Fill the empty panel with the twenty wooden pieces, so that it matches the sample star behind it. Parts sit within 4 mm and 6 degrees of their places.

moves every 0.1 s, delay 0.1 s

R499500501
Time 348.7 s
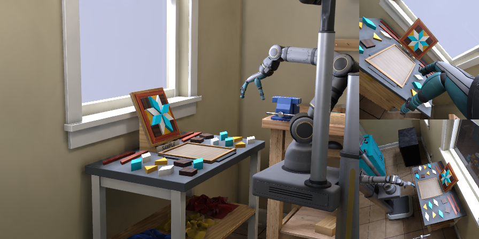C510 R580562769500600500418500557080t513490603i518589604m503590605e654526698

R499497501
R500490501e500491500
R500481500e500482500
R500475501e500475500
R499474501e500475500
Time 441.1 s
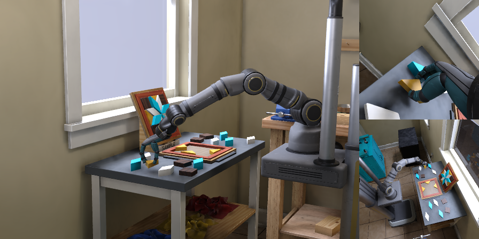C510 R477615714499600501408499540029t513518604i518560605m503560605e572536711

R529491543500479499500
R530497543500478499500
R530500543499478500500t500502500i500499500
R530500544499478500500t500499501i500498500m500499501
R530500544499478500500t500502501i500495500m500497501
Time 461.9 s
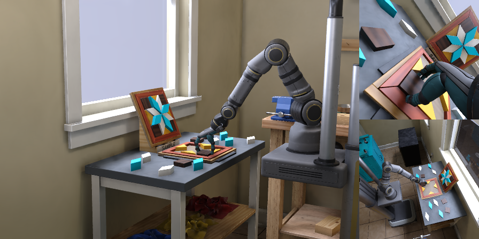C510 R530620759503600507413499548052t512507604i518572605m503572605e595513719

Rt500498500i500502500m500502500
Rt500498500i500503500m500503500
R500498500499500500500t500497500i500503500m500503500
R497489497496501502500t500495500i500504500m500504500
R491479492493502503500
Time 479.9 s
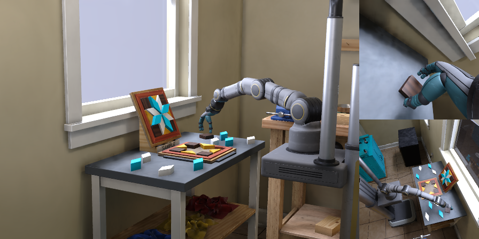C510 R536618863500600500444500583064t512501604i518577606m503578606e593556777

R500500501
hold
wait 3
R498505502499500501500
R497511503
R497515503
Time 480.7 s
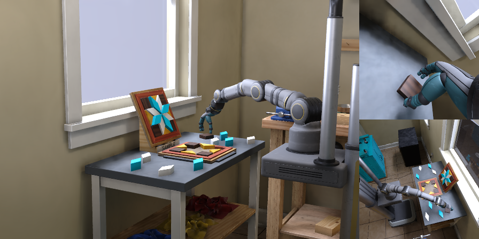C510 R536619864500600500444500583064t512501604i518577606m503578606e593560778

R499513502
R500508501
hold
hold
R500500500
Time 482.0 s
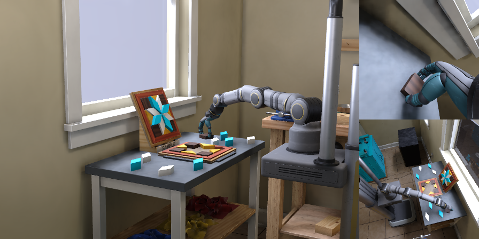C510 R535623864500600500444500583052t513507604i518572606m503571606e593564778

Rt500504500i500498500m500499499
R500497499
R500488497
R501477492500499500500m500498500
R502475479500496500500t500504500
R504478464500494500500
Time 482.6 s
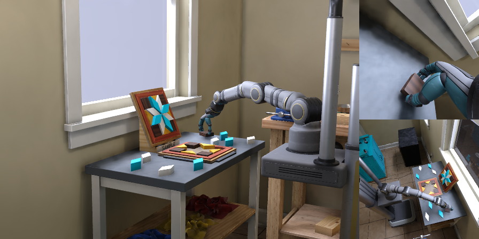C510 R535617862499600500442500582051t513507604i518572606m503572605e593553776

R505485451500492499500
R507492444500491499500
R507497441499490499500
R507500440499490500500
R507500440499489500500
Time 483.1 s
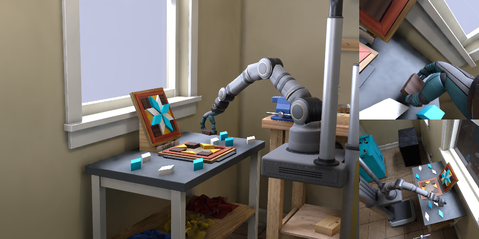C510 R539613834499600501430499572051t513507604i518572606m503572605e599528765

R507500440499489500500
R507500440499490499500
R507500441499490499500
R506500441499490499500
R507500441499490500500
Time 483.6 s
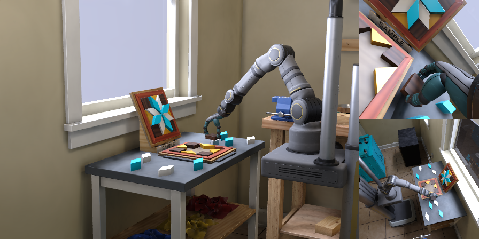C510 R542613806500600501419499559051t513507604i518572606m503572605e608516755

R506501444499490500500
R506502450499491500500
R504504461499493500500
R503505471499495500500
R501505483
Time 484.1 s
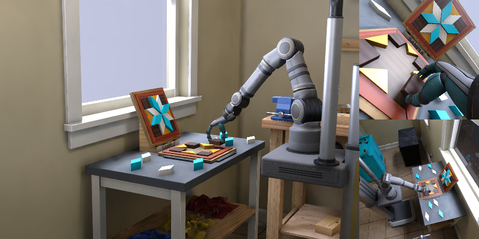C510 R544615788499600501413499550051t513507604i518572606m503572605e614511749

hold
hold
hold
hold
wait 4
R500501499501499499500
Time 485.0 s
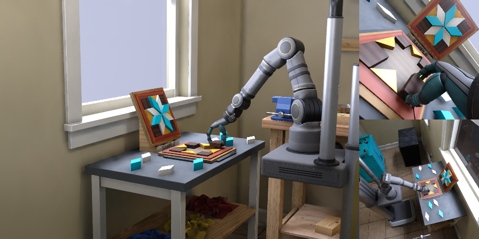C510 R544615786500600500413499549051t513507604i518572606m503572605e614511749

R501504499501498498500
R501507499
R500509500
R500510500
R500510500
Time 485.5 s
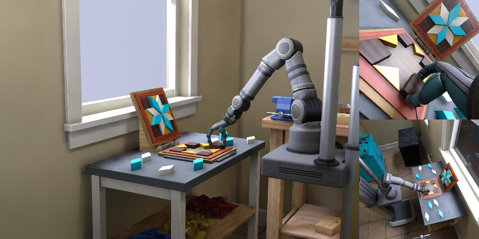C510 R545618785501600501412501547051t513507604i518572606m503572605e612512750

R502507501
R503503502
hold
hold
hold
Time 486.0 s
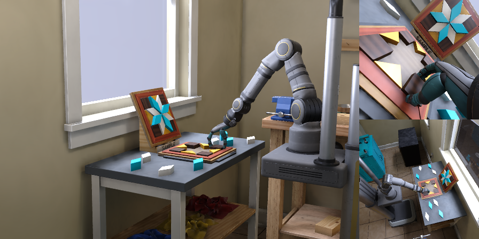C510 R545620786501600501412500548051t513508605i518572605m503572605e613512752

hold
hold
hold
R501500501
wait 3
Rt500502500i500499500m500499500
R501501500t500499500i500499500m500499500
Ri500501500m500501500
Rt500498500i500502500m500502500
Rt500497500i500502500m500502500
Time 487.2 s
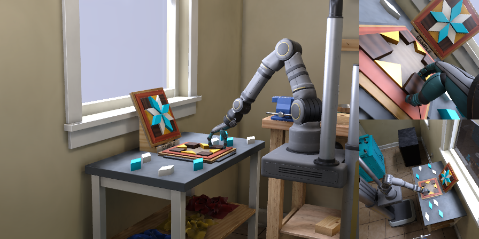C510 R546621786501600501412501548054t513507605i518574605m504574605e613513752

R500498501t500496500i500503500m500503500
R500490505500501501500t500493500i500504500m500504500
R500481511t500495500i500502500m500503500
R500480527499502501500t500498500
R500486542499504501500
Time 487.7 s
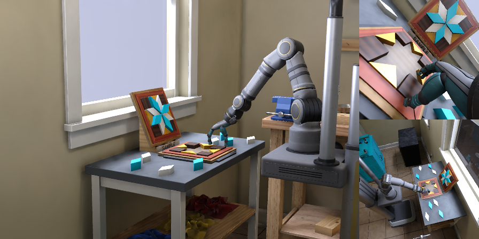C510 R546615790500600501413500549064t513501605i518577605m503578605e615511751

R500494554499505500500
R500498557500505500500
R500499557501505500500
R501500556501505500500
R500500551501504500500
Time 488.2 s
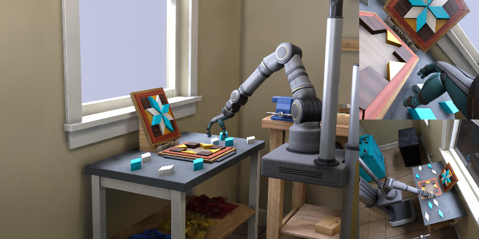C510 R546614815500600500417500555063t513501605i518577605m503578605e614518761

R500502544500503500500
R500504533501503501500
R501506523
R501505512
R500503505500501500500
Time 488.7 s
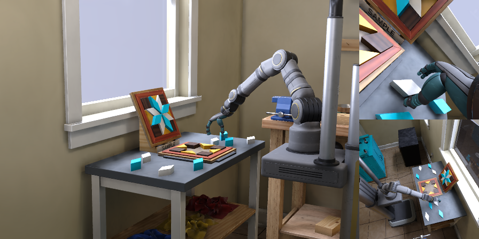C510 R546616830500600501419499559063t513501605i518577605m503578605e613525769

hold
hold
hold
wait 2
R500506500500499500500t500505500i500496500m500495500
R500511499
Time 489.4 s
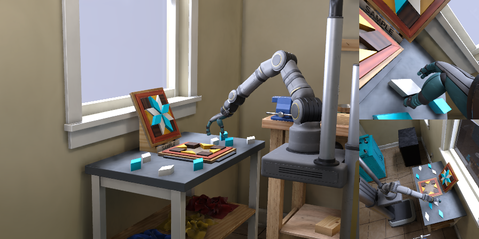C510 R546616830500600500419500559062t513502605i518576605m503577605e612525769

R500515499500499500500i500496500m500495500
R500513500t500504500i500495500m500495500
R500509500t500502500i500498500m500499500
Rt500504500i500498500m500499500
Rt499500500
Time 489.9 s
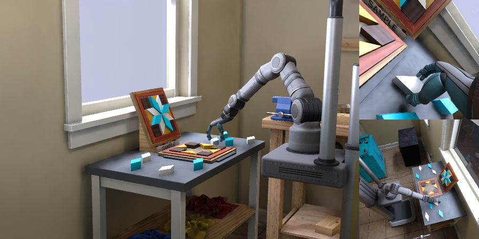C510 R546622830500600500419500558049t513508605i518570605m504571605e612528771

Rt500503500i500497500m500498500
Rt500501500i500499500
Rt500504500i500498500
Rt500504500i500496500m500495500
Rt500504500i500495500m500495500
Rt500504500i500495500m500495500
Rt500504500i500495500m500495500
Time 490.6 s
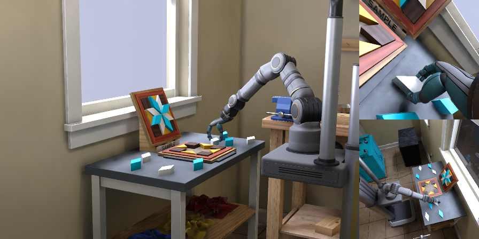C510 R546622830500600500419500558038t513513605i518564606m504565605e612528771

Rt500504500i500495500m500495500
Rt500499500i500499500m500494500
Rt500504499i500498499m500499499
R500498500t500505499
R499488498t500507499i500497499
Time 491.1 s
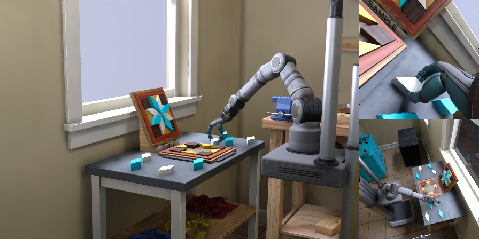C510 R546621830500600500419500558035t513514604i518562605m504562605e612528771

R498478494499503500500m500499500
R494474482499509499500t500505500m500498500
R491478469499515499500
R487486460500518499500
R487493458500520500500
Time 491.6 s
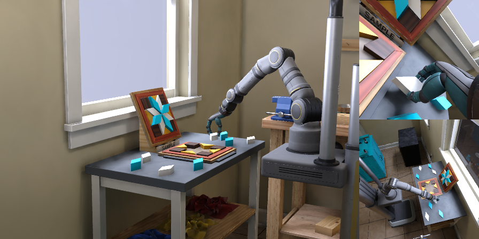C510 R543613820501600499428501570035t513514605i518562605m504562605e605518757

R487498459500520500500
R488499460500520500500
R488499460500520500500
R487499460501520500500
R488500462501519499500
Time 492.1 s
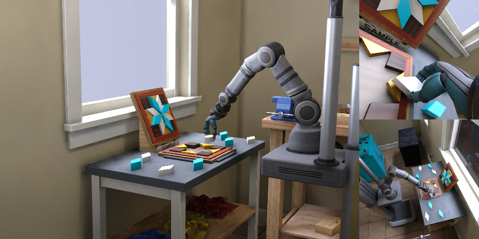C510 R538612801500600499454501589035t513515605i518562605m504562605e590516731

R489501466501517499500
R491503473500514499500
R494505481500510500500
R497504490
hold
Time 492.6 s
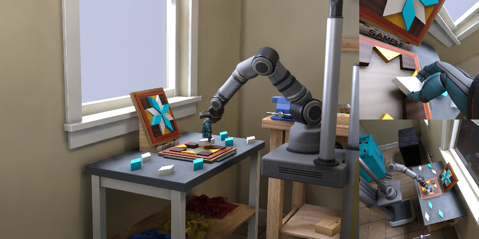C510 R534614789500600500473500596035t513515605i518562605m504562605e583522714

hold
hold
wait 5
R500501501499500501500
R500503502
R501507502499500501500
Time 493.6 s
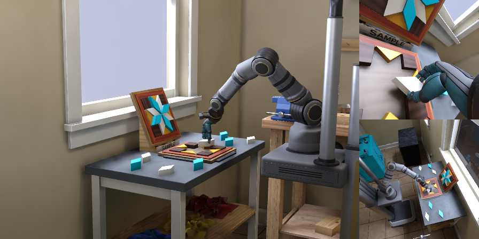C510 R534614789499600499473501596035t513515605i518562605m504562605e583522714

R501509502499500501500
R501510501
R501510501
R501507501
R501503502
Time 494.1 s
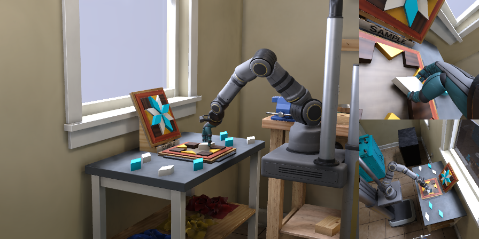C510 R534618789498600498472501596035t513515605i518562605m504562605e581523716

hold
hold
hold
R501500501t501504499i499498500
R501501501t500501500i500499500m500499500
Rt500499500i500501500m500501500
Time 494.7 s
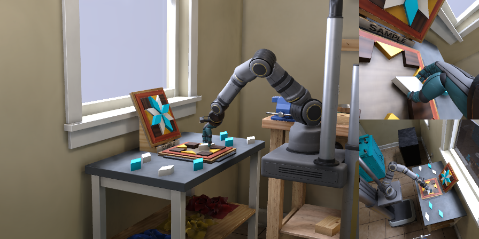C510 R534619790498600498473502596035t513514605i518562605m504563605e581523716

Rt500499500m500502500
Rt500498500i500502500m500503500
R501499502t500497500i500503500m500503500
R507492507501499499500t500495500i500505500m500507500
R516485514502497498500
